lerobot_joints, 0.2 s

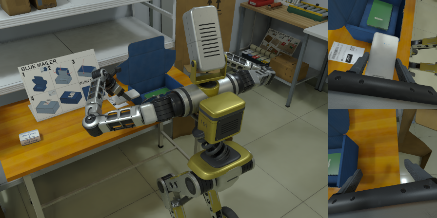R joints 39 66 -31 125 -121 77 34, 471 -277 866, 60 13 -79, 21 -98 0, 110. L joints 57 59 -45 100 -74 84 -50, 451 209 873, 5 -62 -78, -100 -7 0, 68. Torso joints 278. Base. Camera -879 776 1792, 70 -42 -57, -52 -86 0
{"right_j1.pos": 38.7, "right_j2.pos": 66.4, "right_j3.pos": -30.9, "right_j4.pos": 124.8, "right_j5.pos": -120.9, "right_j6.pos": 76.6, "right_j7.pos": 33.7, "right_grip.pos": 100, "left_j1.pos": 56.8, "left_j2.pos": 58.5, "left_j3.pos": -44.8, "left_j4.pos": 99.8, "left_j5.pos": -74.3, "left_j6.pos": 83.7, "left_j7.pos": -50.3, "left_grip.pos": 61, "t1.pos": 278.1, "forward.pos": 0.0, "left.pos": 0.0, "turn_left.pos": 0.0}

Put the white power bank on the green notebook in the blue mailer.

{"right_j1.pos": 38.6, "right_j2.pos": 66.5, "right_j3.pos": -30.9, "right_j4.pos": 124.8, "right_j5.pos": -120.9, "right_j6.pos": 76.5, "right_j7.pos": 33.7, "right_grip.pos": 100, "left_j1.pos": 61.3, "left_j2.pos": 49.8, "left_j3.pos": -47.6, "left_j4.pos": 99.9, "left_j5.pos": -78.9, "left_j6.pos": 83.0, "left_j7.pos": -42.0, "left_grip.pos": 48, "t1.pos": 278.2, "forward.pos": 0.0, "left.pos": 0.0, "turn_left.pos": 0.0}
